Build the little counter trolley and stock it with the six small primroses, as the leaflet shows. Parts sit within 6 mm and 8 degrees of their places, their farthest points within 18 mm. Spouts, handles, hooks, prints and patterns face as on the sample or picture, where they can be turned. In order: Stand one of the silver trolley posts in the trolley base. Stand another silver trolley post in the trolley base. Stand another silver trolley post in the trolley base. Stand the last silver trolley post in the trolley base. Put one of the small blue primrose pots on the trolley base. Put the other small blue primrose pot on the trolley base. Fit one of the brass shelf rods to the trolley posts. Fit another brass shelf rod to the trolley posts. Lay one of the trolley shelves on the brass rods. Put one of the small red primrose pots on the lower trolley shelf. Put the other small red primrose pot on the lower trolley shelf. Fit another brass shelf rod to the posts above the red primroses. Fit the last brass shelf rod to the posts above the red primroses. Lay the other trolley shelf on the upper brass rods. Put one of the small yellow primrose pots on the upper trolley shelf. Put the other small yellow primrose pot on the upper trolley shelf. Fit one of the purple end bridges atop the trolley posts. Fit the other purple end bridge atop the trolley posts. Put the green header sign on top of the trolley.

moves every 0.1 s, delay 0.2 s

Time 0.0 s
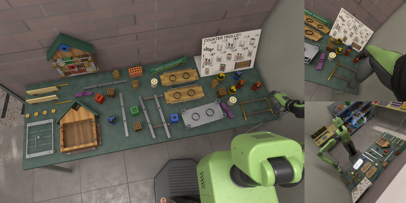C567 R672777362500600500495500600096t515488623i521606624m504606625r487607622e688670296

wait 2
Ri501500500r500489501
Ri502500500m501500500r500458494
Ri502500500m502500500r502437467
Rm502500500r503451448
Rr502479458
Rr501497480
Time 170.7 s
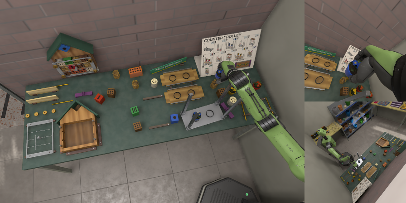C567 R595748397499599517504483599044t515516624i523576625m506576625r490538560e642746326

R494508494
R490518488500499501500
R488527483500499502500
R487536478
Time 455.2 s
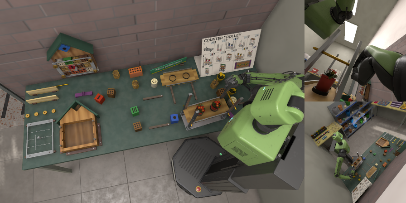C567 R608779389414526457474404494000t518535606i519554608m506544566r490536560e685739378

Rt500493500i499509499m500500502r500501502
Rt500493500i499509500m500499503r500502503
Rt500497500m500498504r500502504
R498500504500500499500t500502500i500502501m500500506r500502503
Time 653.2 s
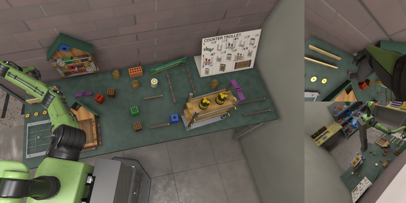C567 R326776399520594473516524596031t515524624i524570625m507570625r490540566e376738353

R517528501504519500500
R519527502504519499500
R520526502505518499500
R520525503506517499500
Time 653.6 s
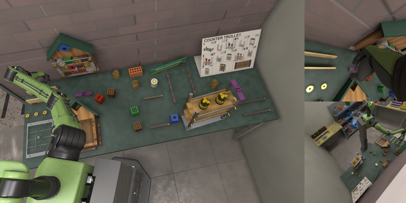C567 R333788400513596474542518589031t515524624i524570625m507570625r490540566e380743352

R521524503506517499500
R523523503507518499500
R524522503507518499500
R525521503508517498500
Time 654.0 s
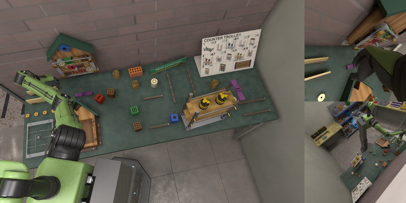C567 R342799401508598480564510576031t515524624i524570625m507570625r490540566e384747351

R525520504508517498500
R526519504509517498500
R527518504509516498500
R528517504510515498500
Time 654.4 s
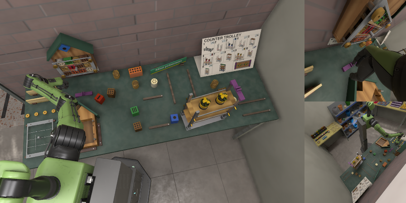C567 R351807403507599489580501560031t515524624i524570625m507570625r490540566e388749351

R528516504510515498500
R528515504510515498500
R528513504510515498500
R524510503509512498500
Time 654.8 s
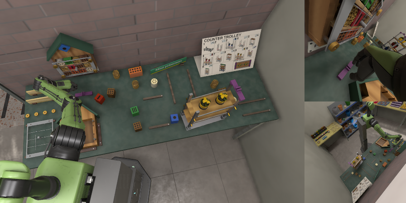C567 R364815405510599503592490537031t515524624i524570625m507570625r490540566e394753351

R520507502507509498500
R514504502505506499500
R509502501503504499500
hold
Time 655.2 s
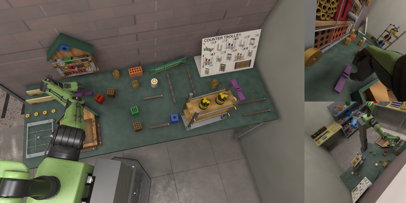C567 R373818407513598513596484522031t515524624i524570625m507570625r490540566e397754351

R501500500
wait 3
R500499500501500500500
hold
R500500500500500500500
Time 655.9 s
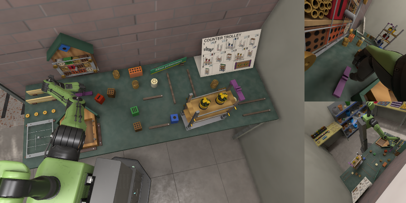C567 R374818407514598513597484520031t515524624i524570625m507570625r490540566e398754351

hold
hold
R500504500
R500510500499500501500
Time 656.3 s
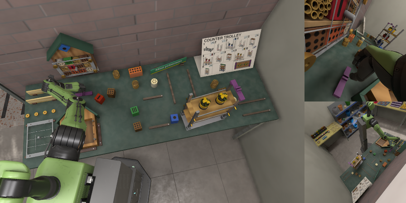C567 R374818407514598514597484520031t515524624i524570625m507570625r490540566e398754351

R500518501499500503500
R501523502499501504500
R501523502499501504500
R501520502498500504500
